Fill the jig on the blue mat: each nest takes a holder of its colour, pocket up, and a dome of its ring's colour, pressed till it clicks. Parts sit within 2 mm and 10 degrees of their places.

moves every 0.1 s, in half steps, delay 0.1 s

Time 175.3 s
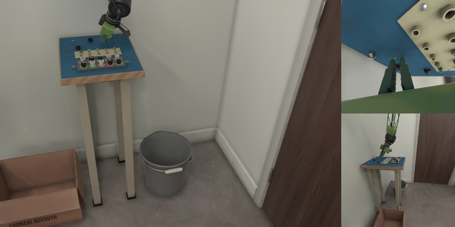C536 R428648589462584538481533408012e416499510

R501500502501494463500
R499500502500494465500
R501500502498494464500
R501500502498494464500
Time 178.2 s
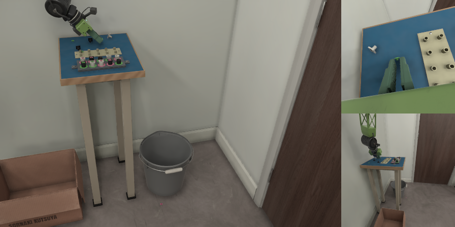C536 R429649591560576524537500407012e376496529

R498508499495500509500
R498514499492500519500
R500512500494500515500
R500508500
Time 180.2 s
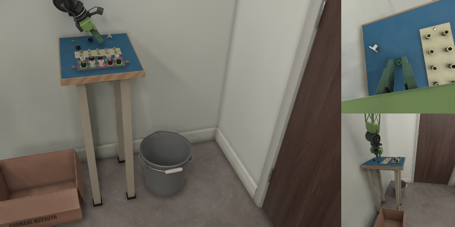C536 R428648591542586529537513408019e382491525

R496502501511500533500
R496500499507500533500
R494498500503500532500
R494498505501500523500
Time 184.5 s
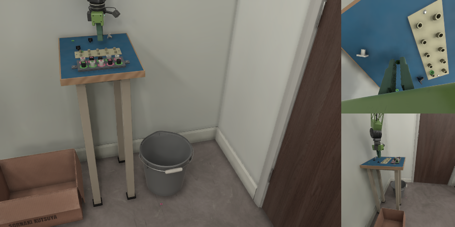C536 R427647587500600500509500400011e395495520

R532474422500530500500
R531482417500528500500
R531490415500526500500
R531494415499526502500
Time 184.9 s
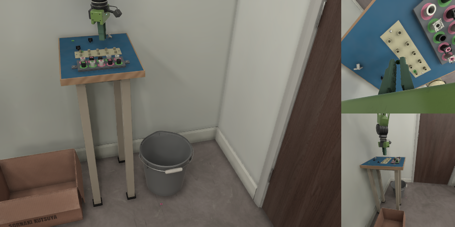C536 R433641571500600500487500401011e402483512

R531502415498528501500
R530508421498530499500
R524510440500528500500
R516510459500524500500
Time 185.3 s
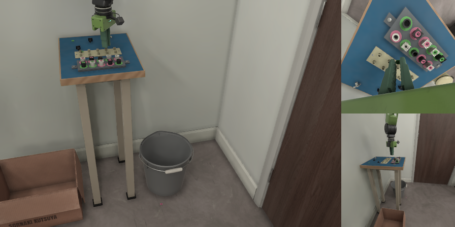C536 R440641553500600500466500406011e410477505

R509512478498516499500
R503512490498510499500
R501508496
R501504498500502500500
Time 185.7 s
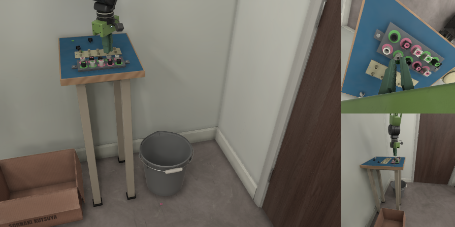C536 R442643547500600500454500411011e413478503

R500502500
R499504502
hold
hold
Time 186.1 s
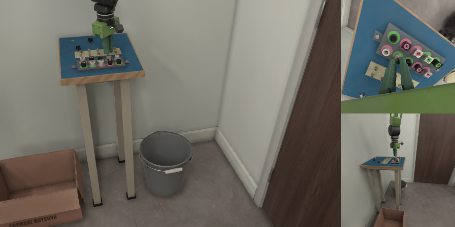C536 R443644547500600500453500412011e413478503

hold
R500506500
R500510500
R500512500
R500510500
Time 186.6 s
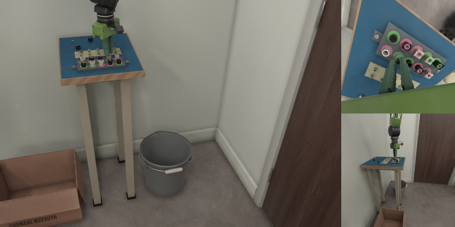C536 R442645547500600500453500412011e413479503

hold
R500504500
hold
hold
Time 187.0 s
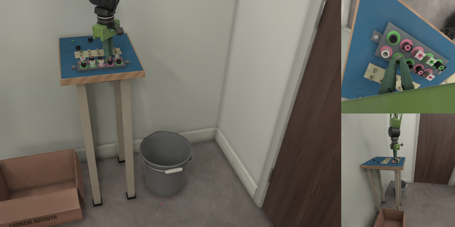C536 R443647547500600500453500412011e414480504

hold
R500500500500500500506
hold
hold
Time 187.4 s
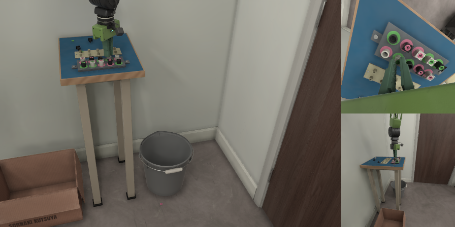C536 R443647547500600500453500412014e414481504

hold
R500500500
R500494500
R500488500
R500486500
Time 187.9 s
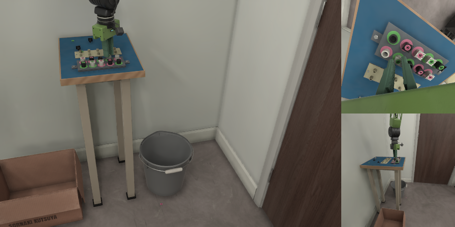C536 R443647547500600500453500412017e413480504

R500490500500500500483
R500498500
R500502500
R500506500
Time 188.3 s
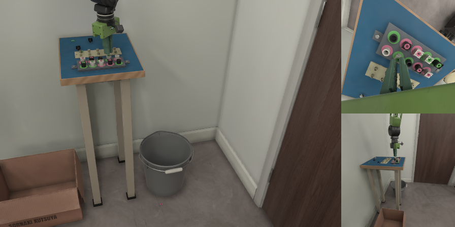C536 R443645547500600500453500412001e413479503

R500506500
R500506500
R500506500
R500506500
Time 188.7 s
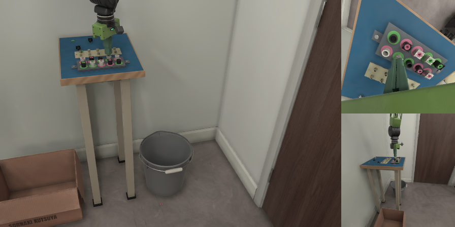C536 R443646547500600500453500412000e413480503

R500506500
R500506500
hold
R500502500
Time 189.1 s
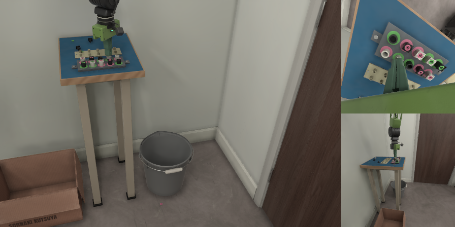C536 R443647547500600500453500412000e414481504

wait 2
R498500501
R495500503
R500500500
R507500496
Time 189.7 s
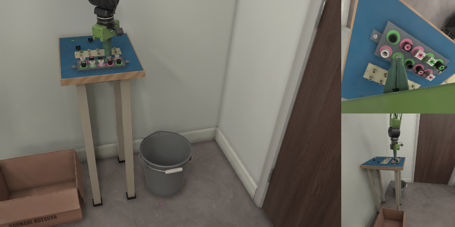C536 R442647547500600500453500412000e413481504

hold
R499500502
R496500505
R501500504
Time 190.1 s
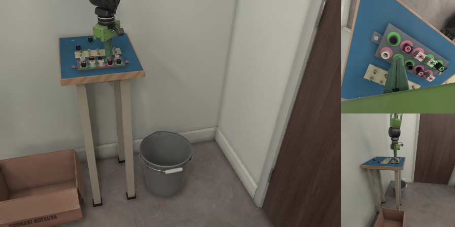C536 R443647547500600500453500412000e414481504

R499500498
R496500493
hold
R501500502
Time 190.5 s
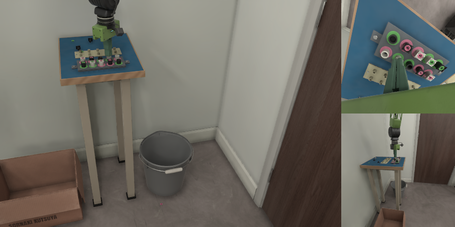C536 R442647547500600500453500412000e414481504

hold
hold
hold
R500502500
R500504500
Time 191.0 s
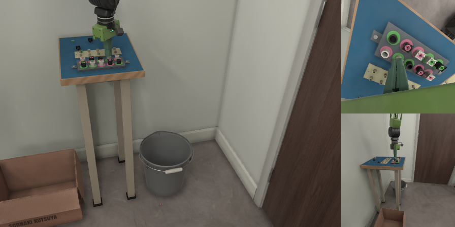C536 R442647547500600500453500412000e414481504

R500510500
R500514500
R500520500
R500526500
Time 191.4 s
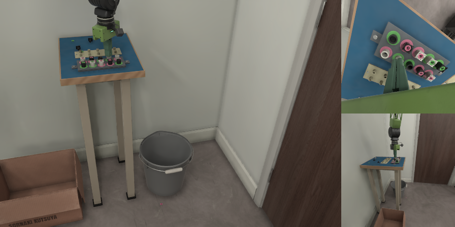C536 R442648547500600500453500412000e414481504

R500528500
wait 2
R500508500
R500492500
R494482505497510497500
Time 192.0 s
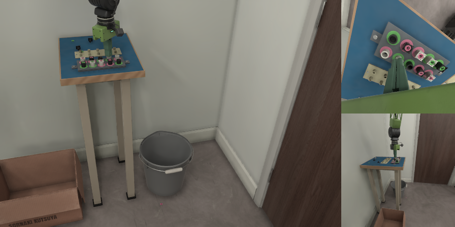C536 R443648547500600500453500412000e414481504

R485476510495520494500
R470482523492524493500
R460486530490528493528
R447490538490530491500
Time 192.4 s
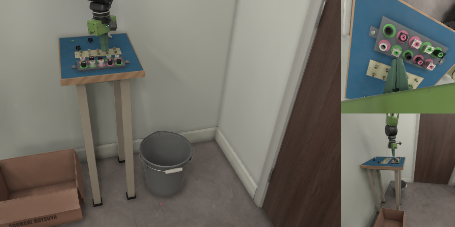C536 R438644550503600495440498420000e409479506

R439492544490530491500
R431496548490530493500
R431500550490530493500
R431504548490530491500
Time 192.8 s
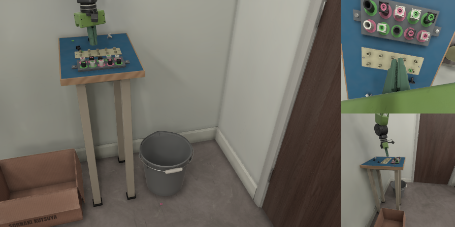C536 R426642559507599487425497434002e395480514

R434506547490530491500
R439508543492530493500
R447510537492530493500
R463514527492526493500
